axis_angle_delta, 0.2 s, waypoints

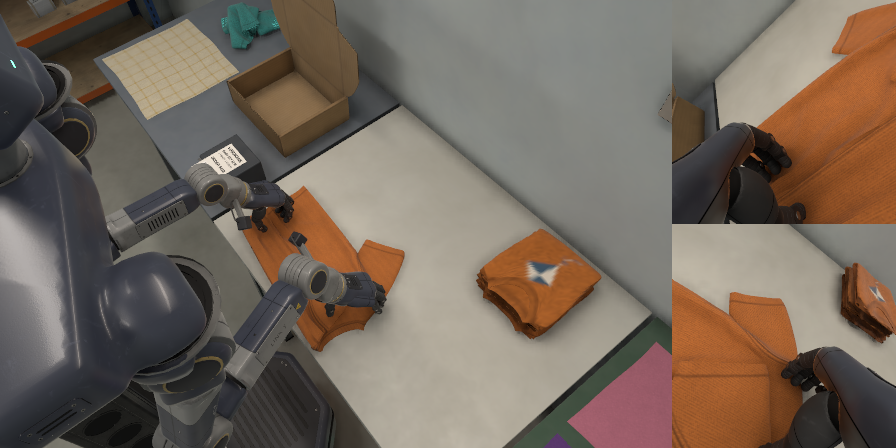R 362 -108 23, -15 3 -99, 96 -22 -15, 78, tips 15 0 125, 21 94 126, 4 92 125, -13 92 121, -27 91 108. L 353 173 17, -3 0 -100, -100 9 3, 41, tips 15 -18 125, 21 -73 125, 4 -73 125, -12 -68 122, -27 -70 109. Base. Camera 126 -515 1046, 27 48 -83, 80 -60 -8

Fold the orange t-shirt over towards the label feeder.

right position: 1.6 0.0 -0.2; rotation: 0.50 0.77 -0.40 1.0; gripper: 7.2; thumb: 0.0 0.3 -0.1; index: 0.0 -0.4 0.0; middle: 0.0 -0.2 0.0; ring: 0.0 -0.2 0.0; little: 0.0 0.0 0.0
left position: 1.0 0.0 -0.1; rotation: -0.04 0.14 0.99 0.4; gripper: 3.8; thumb: 0.0 -0.2 0.0; index: 0.0 0.0 0.0; middle: 0.0 0.1 0.0; ring: 0.0 0.1 0.0; little: 0.0 0.0 0.0
base: 0.0 0.0 0.0
